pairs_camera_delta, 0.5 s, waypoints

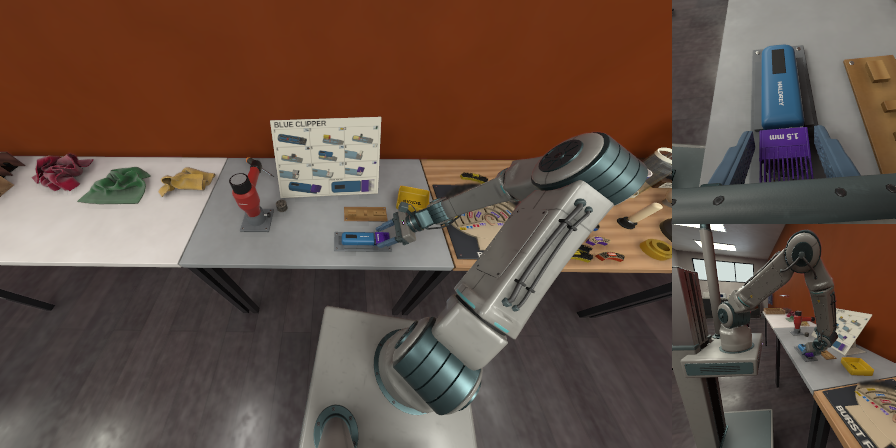R 163 47 820, -73 39 57, 3 -81 59, 60. Base. Camera 729, 0 -59 -81

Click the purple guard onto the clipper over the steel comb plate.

position x=+19 y=-43 z=-60 rotation rx=+0.1 ry=+0.1 rz=+0.0
